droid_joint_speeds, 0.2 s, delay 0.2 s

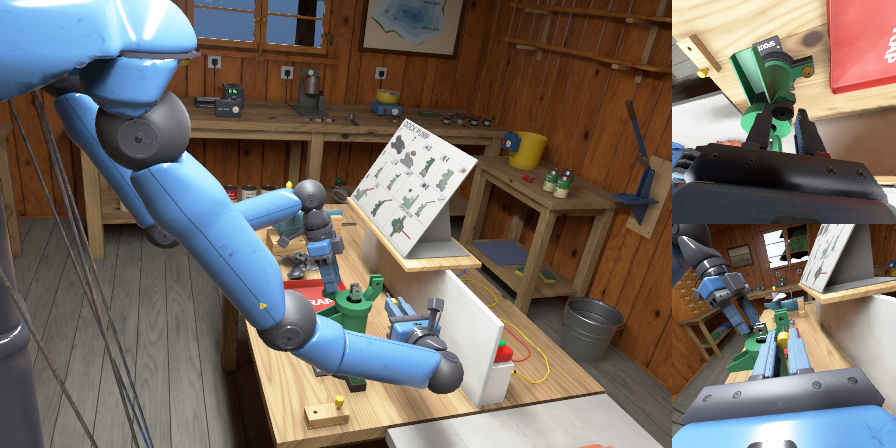R joints 25 28 46 88 -95 74, 608 -223 1015, 34 94 0, 94 -34 0, 16. L joints -26 23 89 8 -92 -21, 569 -52 991, 23 -25 -94, 74 67 0, 33. Torso joints 777. Base. Camera -135 -884 1623, 59 70 -40, 79 -60 11

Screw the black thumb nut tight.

[0.00, -0.05, 0.11, 0.00, 0.00, 0.05, 1.00, -0.04, 0.03, -0.03, -0.01, 0.02, 0.04, 0.65, 0.000, -0.002, 0.002, 0.00]
